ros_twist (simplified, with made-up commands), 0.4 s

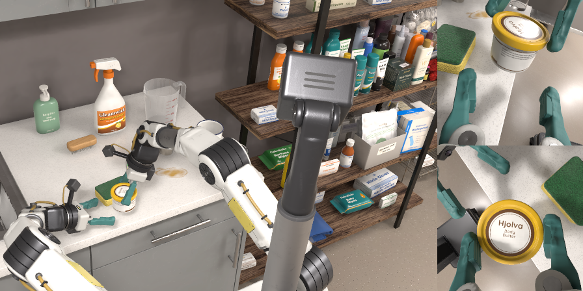R 607 -45 1019, 13 35 -93, 94 -35 0, 71. L 599 26 979, 12 -94 -33, -99 -13 1, 72. Camera -468 440 2037, 66 -47 -59, -53 -84 9

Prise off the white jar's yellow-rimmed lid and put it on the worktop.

right_twist: {linear: {x: -0.002, y: 0.001, z: 0.001}, angular: {x: 0.00, y: 0.00, z: 0.00}}
right_gripper: {position: 0.032}
left_twist: {linear: {x: 0.004, y: -0.027, z: 0.000}, angular: {x: 0.00, y: 0.00, z: 0.00}}
left_gripper: {position: 0.072}
